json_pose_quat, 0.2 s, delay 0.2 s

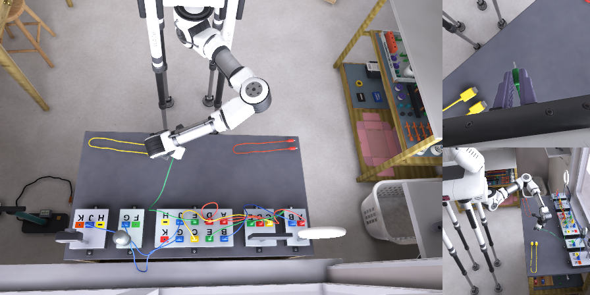R 582 -70 862, -33 31 -89, 53 84 10, 11. Base. Camera 1049 -52 1980, -38 13 -92, 8 99 10
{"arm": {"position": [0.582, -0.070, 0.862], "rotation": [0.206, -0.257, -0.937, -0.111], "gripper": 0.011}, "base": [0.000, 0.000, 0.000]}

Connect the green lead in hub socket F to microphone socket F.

{"arm": {"position": [0.584, -0.163, 0.910], "rotation": [0.077, -0.215, -0.970, -0.084], "gripper": 0.000}}
